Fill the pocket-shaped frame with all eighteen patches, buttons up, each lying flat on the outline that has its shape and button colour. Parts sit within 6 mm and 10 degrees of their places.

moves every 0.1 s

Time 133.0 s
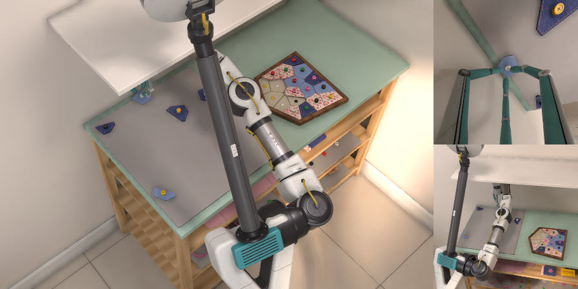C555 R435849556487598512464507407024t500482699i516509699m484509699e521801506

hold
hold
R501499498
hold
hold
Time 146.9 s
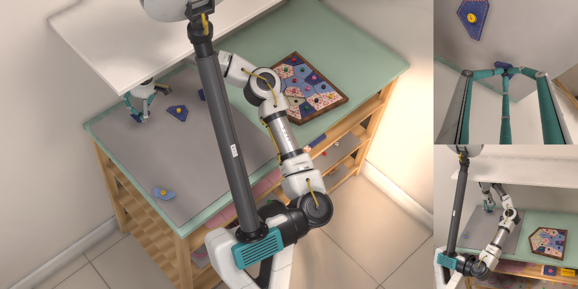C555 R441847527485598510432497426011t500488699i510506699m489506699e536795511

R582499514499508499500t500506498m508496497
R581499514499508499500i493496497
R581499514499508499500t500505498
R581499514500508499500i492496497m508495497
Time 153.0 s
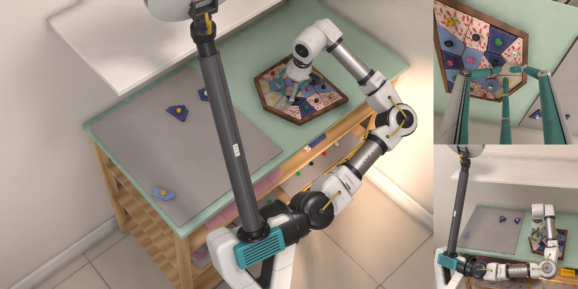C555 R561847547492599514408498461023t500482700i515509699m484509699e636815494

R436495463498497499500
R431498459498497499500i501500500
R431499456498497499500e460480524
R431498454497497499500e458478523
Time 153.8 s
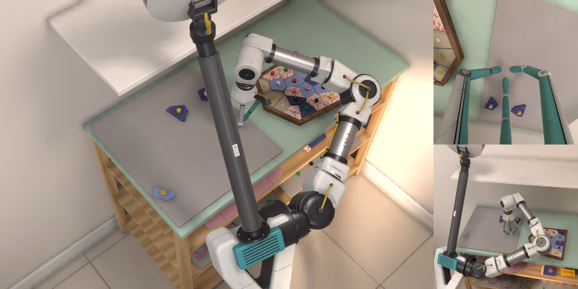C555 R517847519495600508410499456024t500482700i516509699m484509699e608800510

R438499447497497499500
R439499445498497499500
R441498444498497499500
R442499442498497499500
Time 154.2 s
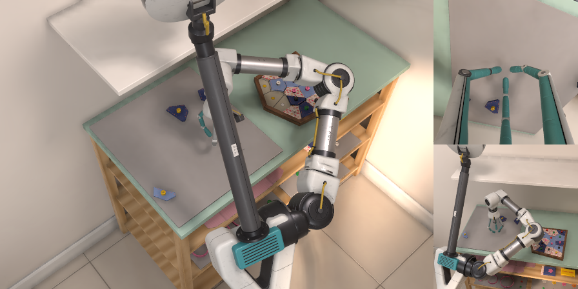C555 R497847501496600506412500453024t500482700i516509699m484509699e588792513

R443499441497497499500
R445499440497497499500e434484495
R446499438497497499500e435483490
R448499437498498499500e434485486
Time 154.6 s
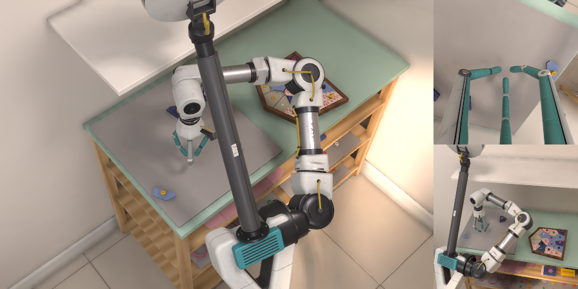C555 R479846482498600503413500450024t500482700i516509699m484509699e565786512

R450500436498498499500e434489483
R454503441498498499500e441493483
R461505446498498499500e447496482
R470507457498498500500e461495483
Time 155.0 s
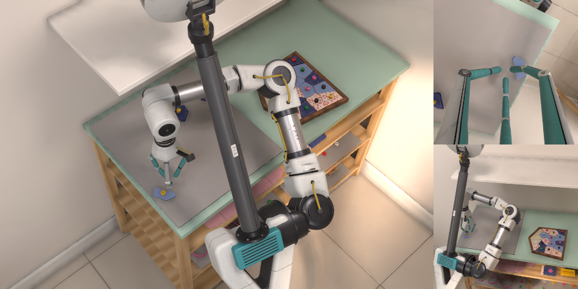C555 R464848463500600501414501448024t500482700i516509699m484509699e544782506

R478507468e475495487
R488505481499499500500
hold
hold
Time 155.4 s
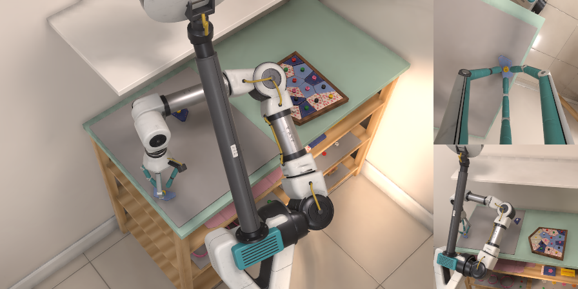C555 R460850457500600500415500447024t500482700i516509699m484509699e536779502

hold
hold
R500507498e501502502
R501515498e502500501
R501517498e502500501
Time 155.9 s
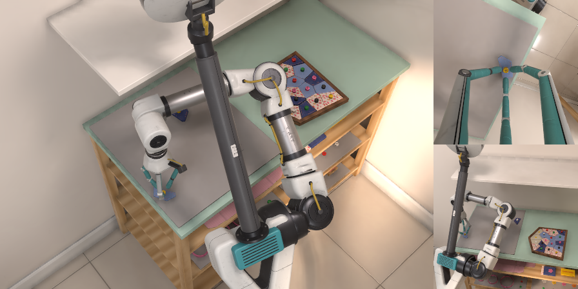C555 R460852457500600500415500447024t500482700i516509699m484509699e537779502

R501514498t500503500i498499500m502499500e501501501
R500508498t500505500i496498500m504498500
Rt500505500i496498500m504498500
Rt500505500i496498500m504498500
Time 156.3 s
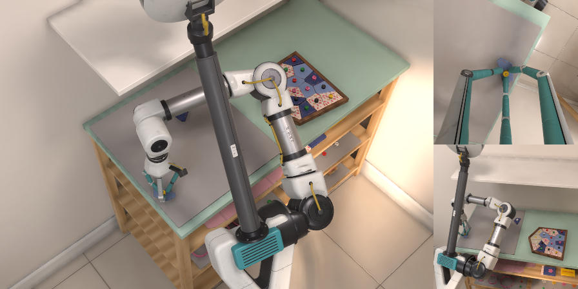C555 R460855457500600500415500447016t500487700i513507699m488507699e537779501

Rt500505500i496498500m504498500
Rt500501500i496498500m500499500
R500501499t500503499i497498499m503498499
Rt500507498i492496497m508495497
Rt500508497i492495496m510495496
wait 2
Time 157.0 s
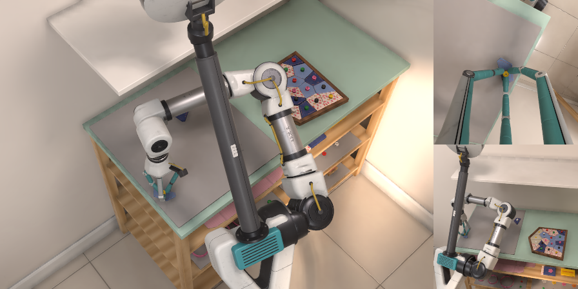C555 R460855457500600500415500447011t500489699i510506699m489507699e537779501

R499494499
R500487500500499500500
R504480505500496500500
R511476514500492500500
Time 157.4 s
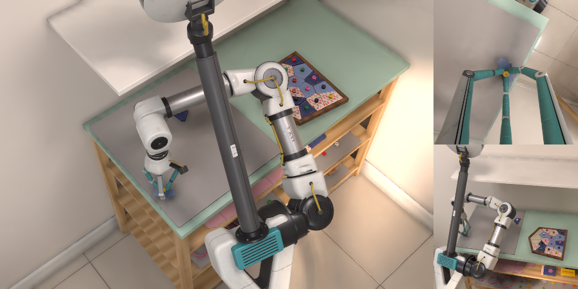C555 R461852457500600500416500445011t500490699i510506699m489507699e538778501

R521479527500486500500
R529484540500479500500
R538491552500473500500
R544495560500468500500
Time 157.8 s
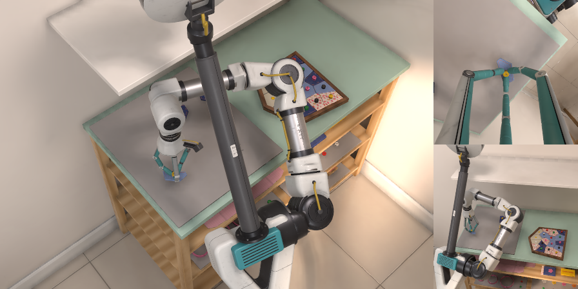C555 R471847471499600499432499427011t500490699i510506699m489507699e549781507

R548498565501465499500
R550499566501464499500i491496497m508494497e560531523
R550499567501464499500e559530518
R550499567501464499500e557530513
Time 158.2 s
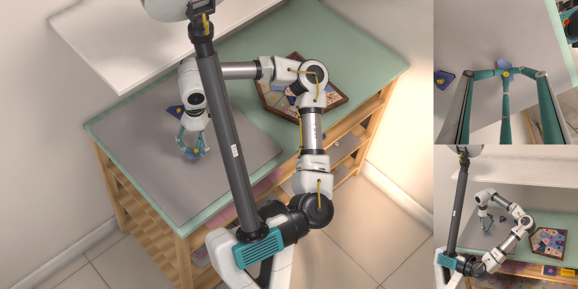C555 R487847493500600499466499406011t500490699i510506699m489507699e569791515

R549499567501464500500e554529509
R549499566501463499500e551527505
R549499566501463499500
R550499567501463499500
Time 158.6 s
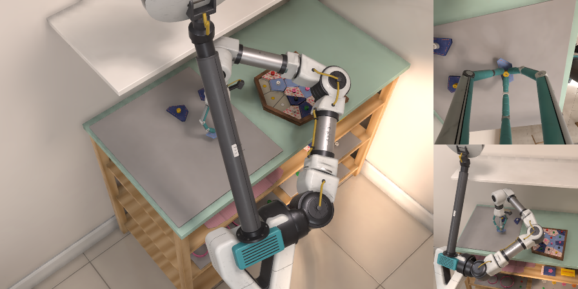C555 R504847515500600500506500400011t500490699i510506699m489507699e587799517

R549499567501464500500
R550498567501464500500e537517495
R550499567501464500500e533508492
R550499567501463499500e528503491
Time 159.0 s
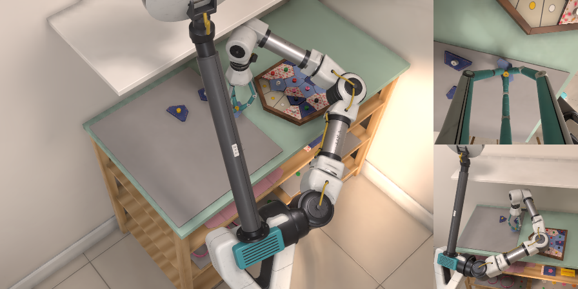C555 R520847537499600499545500411011t500490699i510506699m489507699e600805515

R550499567501463499500
R549499566501464499500
R545500561501466500500
R540502553501470500500
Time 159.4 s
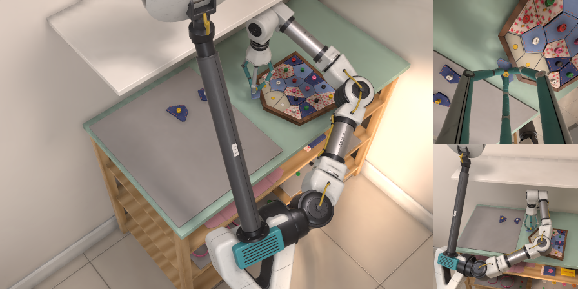C555 R536847559500600499576500435011t500490699i510506699m489507699e606807513

R531504542501476500500
R523504530501483499500
R513502517501490500500
hold
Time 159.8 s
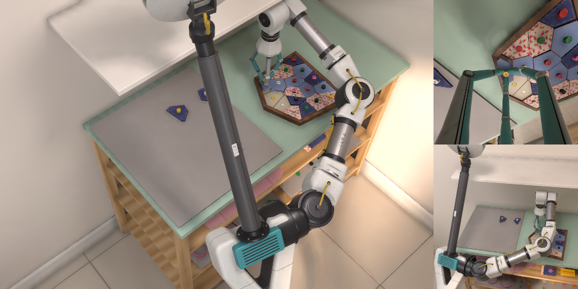C555 R544849569500600499587500450011t500490699i510506699m489507699e606808513

R501499501501498500500
hold
hold
hold
hold
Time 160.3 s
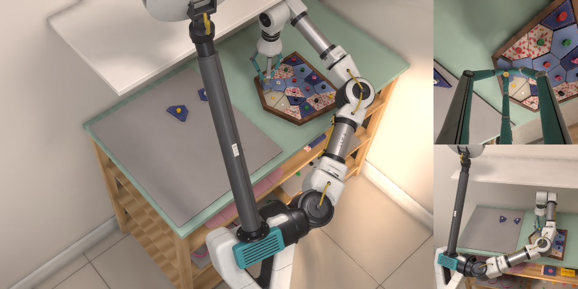C555 R544849569500600500587500451011t500490699i510506699m489507699e607808513

hold
R499498498
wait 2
R499502499500501500500
R499507499500502500500
R499511499
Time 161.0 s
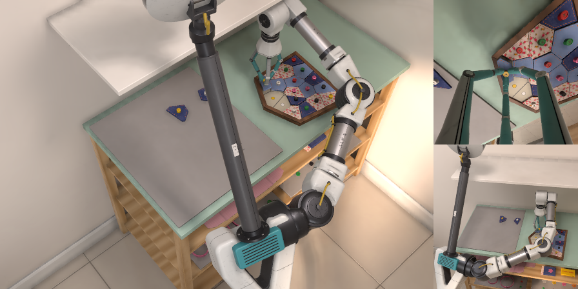C555 R544850569500600500587500450011t500490699i510506699m489507699e607809513

R500511499500502500500
R500509500
R500506502
R500504502
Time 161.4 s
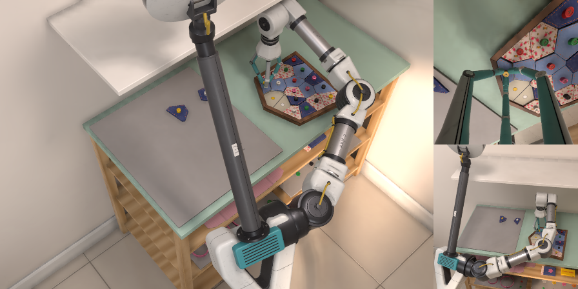C555 R544854570500600500586500449011t500490699i510506699m489507699e607810514

hold
R500499499
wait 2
Rt500503499i496498498m505497498
Rt500501500i499500500m500500501
R500497499t500499500i501500500m499501500
R500496499t500498500i501501500m498501500
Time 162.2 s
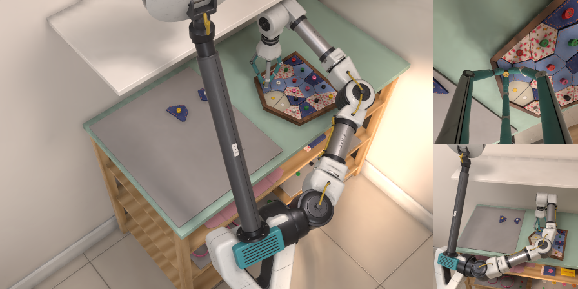C555 R544854570500600500586500449014t500488699i511507699m488508700e607811514

R500492499t500498500i502501500e497496500
R498487498t500497500i502501500m498501500
R491482496t500495500i503502500m497501500
R482482494i503501500
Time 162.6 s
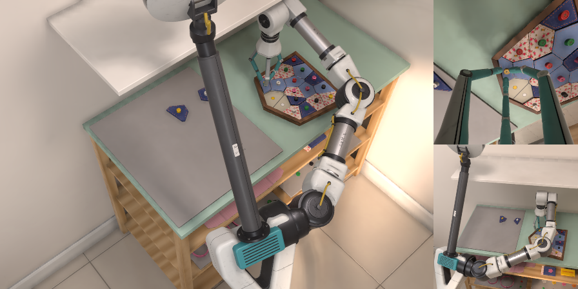C555 R543850570500600500586500449021t500483699i514509699m485509699e606808513

R467485492
R453488489t500499500
R439492485
R429496483
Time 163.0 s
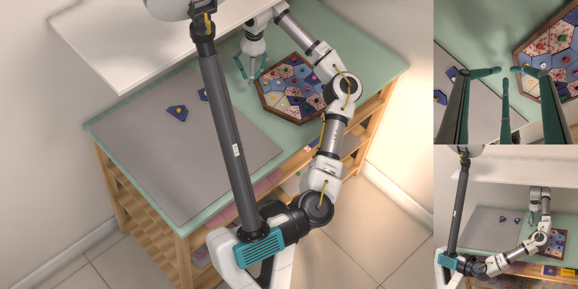C555 R528847567500600500586500449024t500482699i515509699m484509699e597805516

R424498481
R422499481e442494508
R427501482e444494505
R436504485
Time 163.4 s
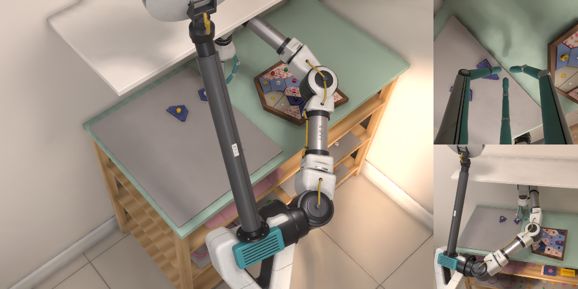C555 R503847561500600499586499449024t500482699i515509699m484509699e579803519

R450506488
R464507491
R479505494
hold
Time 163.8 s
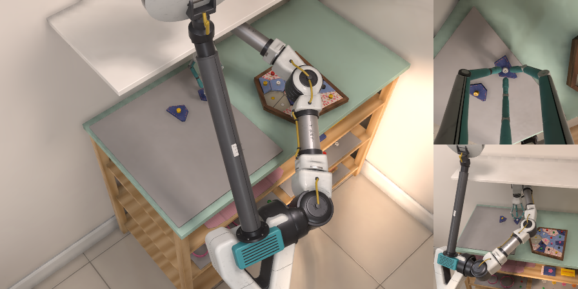C555 R491849559500600499586499449024t500482699i515509699m484509699e568803520

hold
hold
hold
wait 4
R501507498
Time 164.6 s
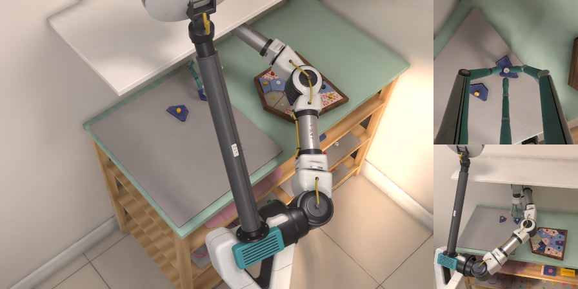C555 R491849559500600500586500449024t500482699i515509699m484509699e567803520

R501515498
R501518498
R500514499t500502500i498499500m502499500
R500508498t500505500i496498500m504498500
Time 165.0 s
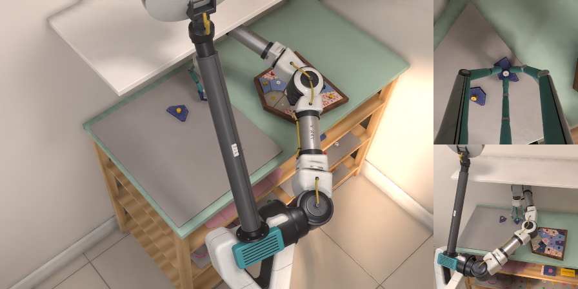C555 R491855559500600500586500449021t500483699i514508699m485508699e569805521

Ri496498500m504498500
Rt500505500i496498500m504498500
Rt500505500i496498500m504498500
Rt500505500i496498500m504498500
Rt500502499i497498499m503498499
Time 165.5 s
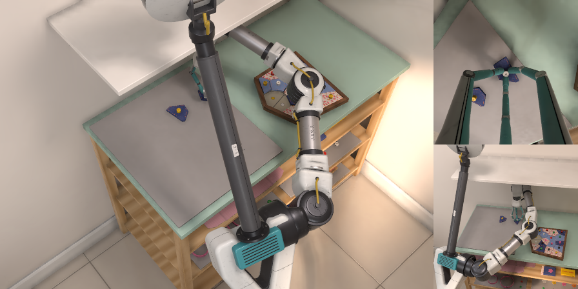C555 R491855559500600500586500449012t500489700i511506700m489507700e569806521

Rt500506497i492495496m508495496
Rt500507497i491495496m509495496
hold
Rt500506498
R500496499
R500490499
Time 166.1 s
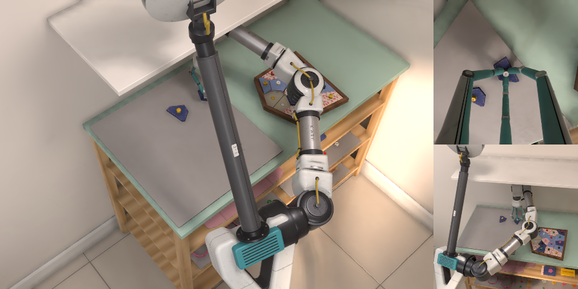C555 R492855559500600500586500449011t500489699i510506699m490506699e569806521

R503483498501497500500
R509476497501491500500
R520476495501482500500
R533481494500471500500
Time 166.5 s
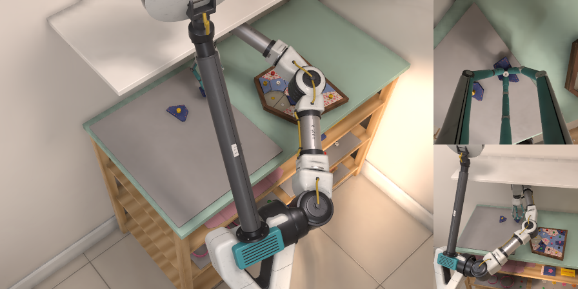C555 R494850559500600500590500456011t500489699i510506699m490506699e571803520

R546487492500461500500e540501498
R556492490499452499500e552499493
R562495489499446499500e558501490
R565498488499443499500
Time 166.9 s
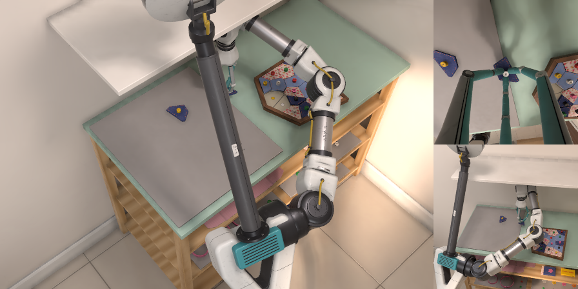C555 R511846556500600500600500504011t500489699i510506699m490506699e587802518

R566499489499442500500
R566499489500441500500
R566498489500441500500
R566498488500441499500
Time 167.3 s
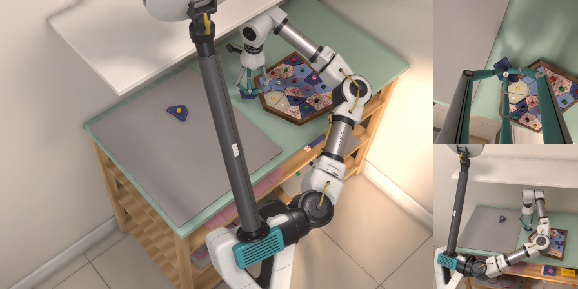C555 R532846552499600500576500565011t500489699i510506699m490506699e606807513

R563500489500444499500e548515480
R557502490500449499500
R548503491499457499500
R536504493499467499500
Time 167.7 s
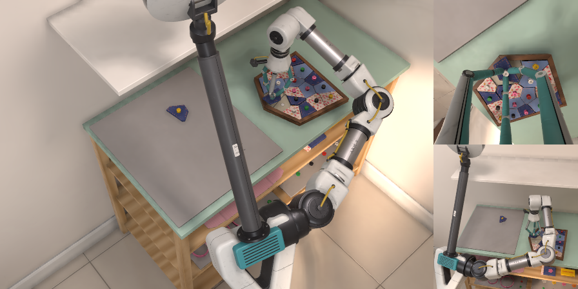C555 R552847549500600501527500596011t500489699i510506699m490506699e621812506

R523503495500478499500
R512502497
R505500498500495499500
hold
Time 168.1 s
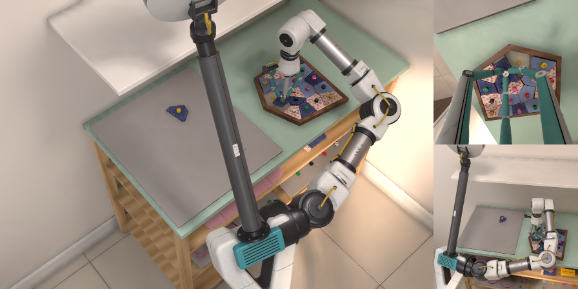C555 R558849548500600501508499600011t500489699i510506699m490506699e626814504

hold
hold
R499504498500501500500
R499509497500502500500
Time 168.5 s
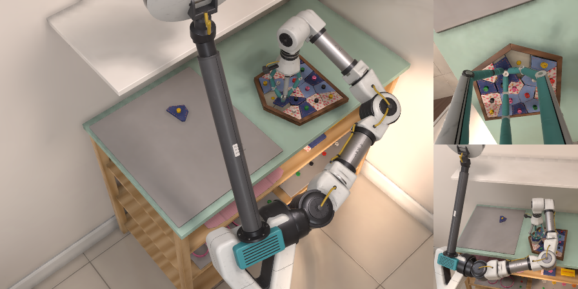C555 R558849548501600500508500600011t500489699i510506699m490506699e625814504

R499512497
R500512498
R501509497
R502507496
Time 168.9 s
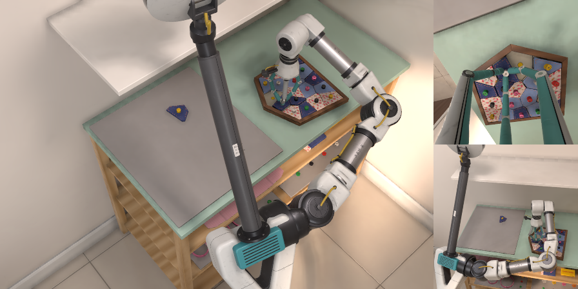C555 R558853548501600500510500600011t500489699i510506699m490506699e627816503

hold
R501501496
hold
R500500498
